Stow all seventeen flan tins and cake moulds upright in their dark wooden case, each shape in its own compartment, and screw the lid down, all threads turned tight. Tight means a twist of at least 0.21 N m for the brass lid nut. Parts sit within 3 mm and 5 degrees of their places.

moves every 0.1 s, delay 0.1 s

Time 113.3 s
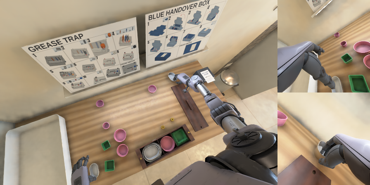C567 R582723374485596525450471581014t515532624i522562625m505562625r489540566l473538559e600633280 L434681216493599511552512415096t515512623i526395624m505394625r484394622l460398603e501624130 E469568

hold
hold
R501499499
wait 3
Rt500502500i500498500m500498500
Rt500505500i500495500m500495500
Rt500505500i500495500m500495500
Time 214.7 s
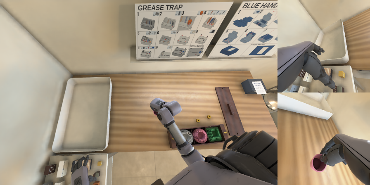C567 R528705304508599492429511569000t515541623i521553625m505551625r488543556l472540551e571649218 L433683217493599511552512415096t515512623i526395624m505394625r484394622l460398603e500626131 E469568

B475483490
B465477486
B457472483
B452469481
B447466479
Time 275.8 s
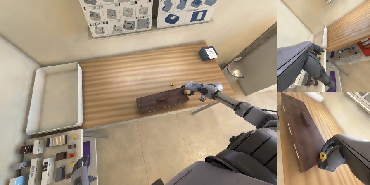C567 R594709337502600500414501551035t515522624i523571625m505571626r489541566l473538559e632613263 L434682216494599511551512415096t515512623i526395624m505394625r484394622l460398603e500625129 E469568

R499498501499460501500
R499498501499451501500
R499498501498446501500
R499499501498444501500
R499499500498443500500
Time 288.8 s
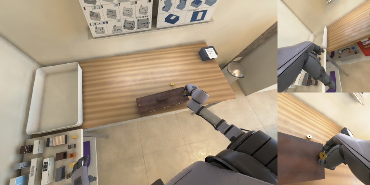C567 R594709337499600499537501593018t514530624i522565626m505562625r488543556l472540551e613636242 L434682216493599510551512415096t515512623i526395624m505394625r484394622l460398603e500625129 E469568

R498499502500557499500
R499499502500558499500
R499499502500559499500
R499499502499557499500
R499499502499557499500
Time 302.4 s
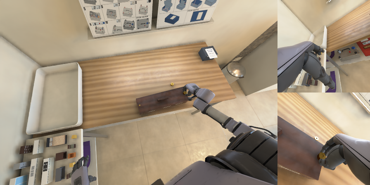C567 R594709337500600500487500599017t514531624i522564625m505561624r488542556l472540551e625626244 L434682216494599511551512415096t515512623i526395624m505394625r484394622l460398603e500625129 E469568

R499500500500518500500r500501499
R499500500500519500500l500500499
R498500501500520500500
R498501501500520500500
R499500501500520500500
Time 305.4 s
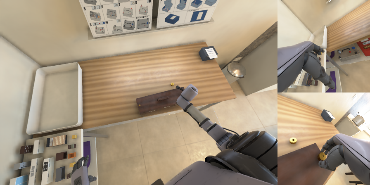C567 R594709337500600500572500570031t513524624i523571625m505569625r488542557l472540552e605641244 L434682216494599511551512415096t515512623i526395624m505394625r484394622l460398603e500625129 E469568

Ri500499500r500499505l500499504
Rr500499505l500499504
R500494501l500499503
R499484502
R495479510500498500500r500500501
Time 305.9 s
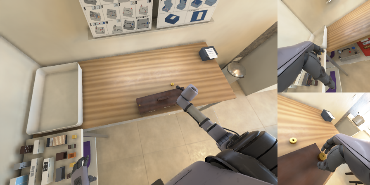C567 R594708337500600500572500570038t514520624i523573625m505573625r489540565l473538559e605641244 L434682216494599511551512415096t515512623i526395624m505394625r484394622l460398603e500625129 E469568

R488481520500497500500
R479486534500496500500
R473493544500494500500
R472503546500492500500
R475513541500492499500
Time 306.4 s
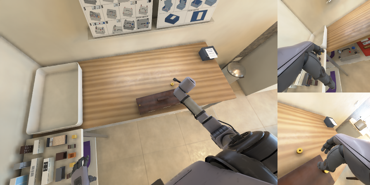C567 R585700353499600500566500575038t514520624i523573625m505573625r489540566l473538559e594644259 L434682216493599511551512415096t515512623i526395624m505394625r484394622l460398603e500625129 E469568

R480525532500493499500
R485535523500494500500
R492535513501496500500
R496529505501498500500
R499519501501499500500
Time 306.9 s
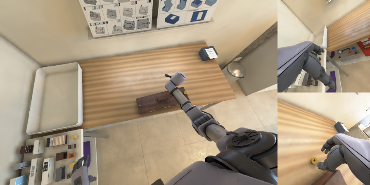C567 R577713366500600499558500581038t514520624i523573625m505573625r489540566l473538559e581645268 L434682216493599511551512415096t515512623i526395624m505394625r484394622l460398603e500625129 E469568

R500509500
R501503500
hold
hold
hold
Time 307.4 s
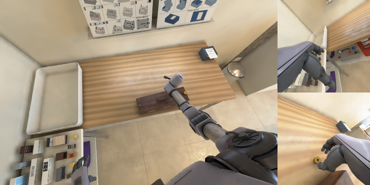C567 R577718366500600500557500582038t514520624i523573625m505573625r489540566l473538559e578646269 L434682216494599511551512415096t515512623i526395624m505394625r484394622l460398603e500625129 E469568

R500501500
R500507499500499500500
R500513498
R500518498
R500519499
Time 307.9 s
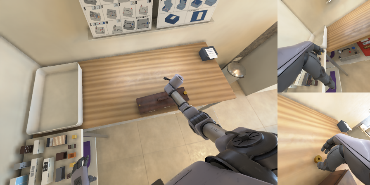C567 R577721366500600500557500582038t514520624i523573625m505573625r489540566l473538559e577646269 L434682216494599511551512415096t515512623i526395624m505394625r484394622l460398603e500625129 E469568

R499517500
R499512500
R500506500
R501502500
hold
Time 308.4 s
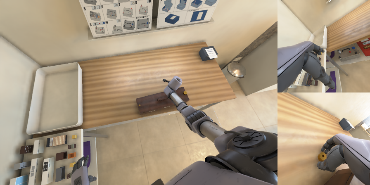C567 R577728366500600500557500582038t515520624i523573625m505573625r489540566l473538559e573645272 L434682216494599511551512415096t515512623i526395624m505394625r484394622l460398603e500625129 E469568

Rt501501500
Rt501502500i500499500m500498500
Rt500505500i500496500m500495500
Rt500505500i500496500
Rt500505500i500496500m500495500
Rt500504500i500496500m500495500
Rt500504500i500496500m500495500
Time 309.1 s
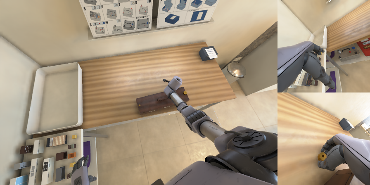C567 R577728366500600500557500582028t515524624i522568625m505567625r489540566l473538559e574645272 L434682216494599511551512415096t515512623i526395624m505394625r484394622l460398603e500625129 E469568

Rt500505500i500495500m500495500
Rt500505500i500495500m500495500
Rt500501500i500498500m500495500
Rt501509498i500497499m500497499r500500499
Rt502518495i499493498m500494497r500500497l500500498
Rt503525492i499490497m500491495
Rr500500497l500500497
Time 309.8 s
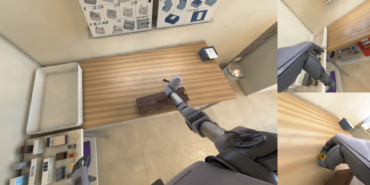C567 R577728366500600500557500582019t515528624i522564625m505561625r489540564l473538558e574645272 L434682216494599511551512415096t515512623i526395624m505394625r484394622l460398603e500625129 E469568

Rt502524492i499488496m500489495r500500497
R500500500500498500500l500500498
R500494500500492500500r500500497l500500498
R500488500500485500500t502520494i499489497m500491496l500500498
R501481500500475500500t503517495i499491497m500493497r500501497l500501498
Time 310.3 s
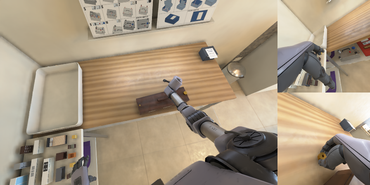C567 R577727366500600500552500585018t514529624i522564625m505561625r489540560l473538555e575645271 L434682216494599511551512415096t515512623i526395624m505394625r484394622l460398603e500625129 E469568

R500477499500467500500l500501498
R500476499500462500500t503518495m500492497r500501498l500501498
R500478498500459500500t502520494i499489497r500501498l500501498
R500479498500458501500t502523493m500490496
R500481498499458501500t503523492i499488496r500501499l500501499
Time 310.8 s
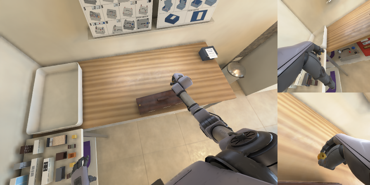C567 R577716365501600500489500599019t515529624i522564625m505561625r488542556l472539551e596641265 L434681216494599511551512415096t515512623i526395624m505394625r484394622l460398603e500625129 E469568

R499482498499457501500i499487496m500489495
R498483498500457501500
R499484496500457501500
R499484495499457501500
R498484495499456501500
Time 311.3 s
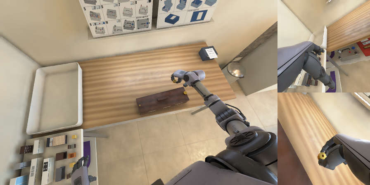C567 R576707363501600501422500563018t515529624i522564626m505561625r488543556l472540551e608631275 L434682216494599511551512415096t515512623i526395624m505394625r484394622l460398603e500625129 E469568

R498485494499457501500
R497487492499457501500
R497488490499457500500
R496490487499457500500
R496493484498457500500
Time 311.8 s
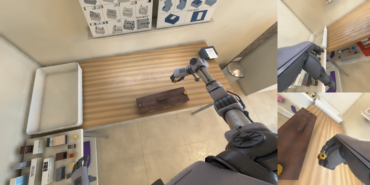C567 R575701360500600501400500498018t515529624i522564626m505561625r488543556l472540551e602627287 L434682216494599511551512415096t515512623i526395624m505394625r484394622l460398603e500625129 E469568

R495497481498458500500
R494499479499459499500
R494500477499462499500
R493501478499466499500
R495502482499473499500
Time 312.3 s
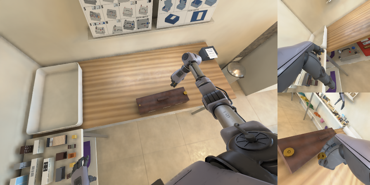C567 R572699350499600501427500431018t515529624i522564626m505561625r488543556l472540551e590629292 L434682216493599511551512415096t515512623i526395624m505394625r484394622l460398603e500625129 E469568

R497504487499482499500
R499502493499491499500
R499501497
R500500500499499500500
hold
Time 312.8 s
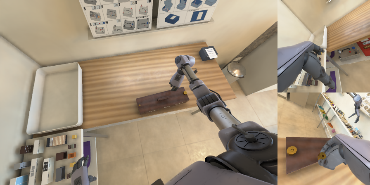C567 R571700344500600501450500413018t515529624i522564626m505561625r488543556l472540551e586632291 L434682216494599511551512415096t515512623i526395624m505394625r484394622l460398603e500625129 E469568

hold
B500500501
B497502508
B491506520
B484511535
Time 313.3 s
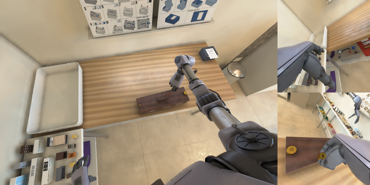C567 R569700344500600500452500412018t515529624i522564626m505561625r488543556l472540551e583632291 L434682215493599511552512415096t515512623i526395624m505394625r484394622l460398603e501625127 E469568

B478514549
B474517560
B469519569
B467520573
B466520575
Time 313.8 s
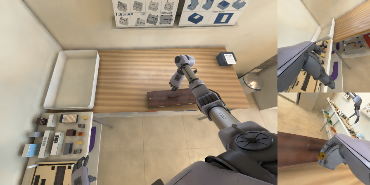C567 R565699342500600500453500412018t515529624i522564626m505561625r488543556l472540551e581631289 L432681210493599511553513416096t515512623i526395624m505394625r484394622l460398603e501624124 E469568

B468519572
B471518567
B474516559
R500499501 B478514550
B485510534
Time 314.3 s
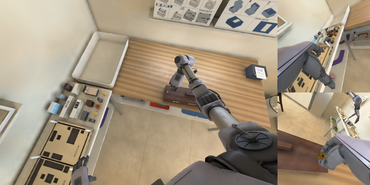C567 R565701342500600500455500411018t515529624i522564626m505561625r488543556l472540551e580633290 L435682207493599510555513418096t515512623i526395624m505394625r484394622l460398603e506626122 E469568

B492506520
hold
hold
hold
hold
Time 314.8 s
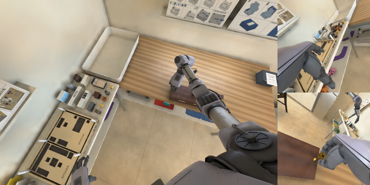C568 R572699339500600500451500413018t515529624i522564626m505561625r488543556l472540551e587630286 L436680211494599511551513415096t515512623i526395624m505394625r484394622l460398603e502623124 E469568

hold
hold
hold
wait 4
R501502499
R502504499
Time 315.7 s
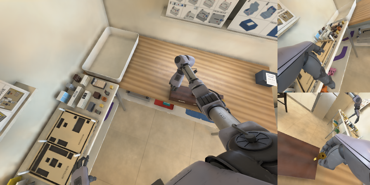C568 R572699339500600500451500413018t515529624i522564626m505561625r488543556l472540551e587630286 L436680211494599511551512415096t515512623i526395624m505394625r484394622l460398603e502623124 E469568

R503505499
R502505499
R502505499
R501505499
R501505500
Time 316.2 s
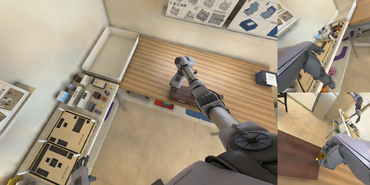C568 R574702338500600500451500413018t515529624i522564626m505561625r488543556l472540551e586631286 L436680211494599511551512415096t515512623i526395624m505394625r484394622l460398603e502623124 E469568

R500505500
R500505500
R500505500
R500505500
R500505500
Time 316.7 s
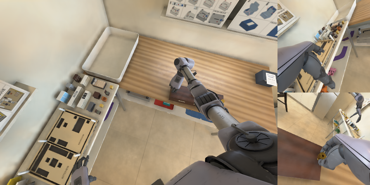C568 R574704338500600500451500413018t515529624i522564626m505561625r488543556l472540551e585630287 L436680211493599511551512415096t515512623i526395624m505394625r484394622l460398603e502623124 E469568

R500506499
R500505500t502522493i499486495
R500504500
hold
R500501500
